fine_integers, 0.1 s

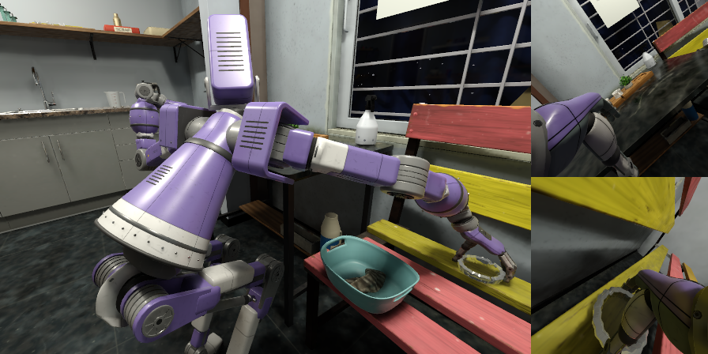R 541 -664 20, 1 -2 -100, 0 -100 2, 96, tips 15 -14 122, 21 107 124, 3 104 126, -13 103 121. L 318 465 419, 31 -15 -94, -85 40 -35, 88, tips 15 5 125, 21 -98 126, 4 -98 125, -12 -99 122. Base. Camera -341 -548 551, 72 61 -33, 63 -77 -3
54111,-66357,1984,31249,-54,102,9600,1539,-1376,12242,2089,10694,12371,345,10405,12556,-1308,10268,12117,31827,46478,41857,-15705,24646,-4419,8843,1478,520,12457,2061,-9841,12555,425,-9806,12539,-1237,-9898,12177,0,0,0

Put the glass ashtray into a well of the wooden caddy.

54139,-66339,1881,31214,-54,78,8958,1579,2615,12662,1988,8521,12861,445,9205,12656,-1191,9546,12228,31850,46467,41881,-15706,24647,-4417,8894,1491,520,12457,2056,-9840,12557,430,-9889,12532,-1233,-9913,12175,6,21,1
